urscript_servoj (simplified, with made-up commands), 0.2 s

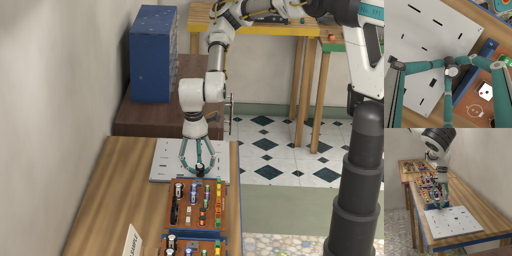R joints -7 72 -30 123 58 -79 -3, 283 -418 33, -17 -2 -98, 70 70 -14, 21, tips 0 -13 198, 18 10 199, -15 9 199. Torso joints 523. Base. Camera 1445 790 1033, -61 -65 -45, -74 67 2
servoj([-0.1268, 1.2525, -0.5296, 2.1384, 1.0145, -1.3854, -0.0520])
rq_move(224)
set_thumb([0.000, -0.013, 0.198])
set_index([0.018, 0.010, 0.199])
set_middle([-0.015, 0.009, 0.199])
set_torso([0.523])
set_base([0.000, 0.000, 0.0000])

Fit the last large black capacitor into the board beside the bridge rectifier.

servoj([-0.1536, 1.2636, -0.5364, 2.1728, 0.9553, -1.3676, -0.0131])
rq_move(218)
set_thumb([0.000, 0.010, 0.189])
set_index([-0.020, -0.011, 0.180])
set_middle([0.022, -0.008, 0.180])
